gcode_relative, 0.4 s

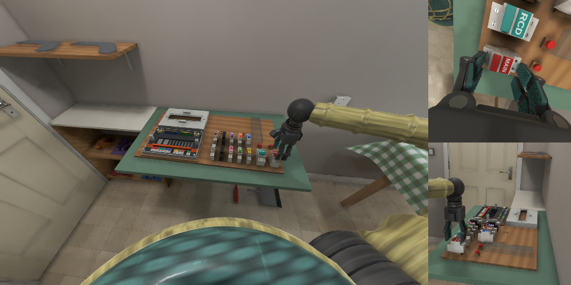R 500 -420 101, 0 0 -100, 94 -34 0, 60. Base. Head -12 46. Camera 129 -18 626, 68 -14 -72, -21 -98 0

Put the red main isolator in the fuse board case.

G91 G1 X0.1 Y0.2 Z-14.1
